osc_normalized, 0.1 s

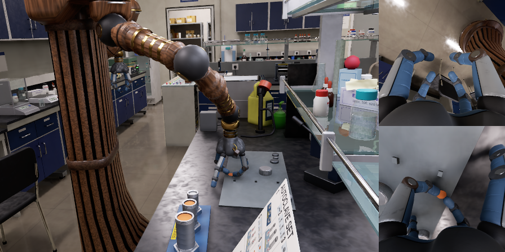R 535 -275 11, 0 0 -100, -74 68 0, 19, tips 0 -20 162, 132 0 168, 0 19 162, -135 0 167. L -55 636 283, 0 0 -100, 90 -43 0, 60, tips 0 40 179, 39 0 178, 0 -39 178, -39 0 178. Base. Camera 307 -1538 606, 4 96 -27, 100 -6 -4

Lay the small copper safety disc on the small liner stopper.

[-0.008, -0.018, 0.073, 0.000, 0.000, 0.000, 0.96, 0.000, 0.000, 0.000, -0.019, 0.000, 0.013, 0.000, 0.000, 0.000, 0.019, 0.000, 0.008, 0.000, 0.000, 0.000, 0.000, 0.000, 0.000, 0.39, 0.000, 0.000, 0.000, 0.000, 0.000, 0.000, 0.000, 0.000, 0.000, 0.000, 0.000, 0.000, 0.000, 0.000, 0.000]
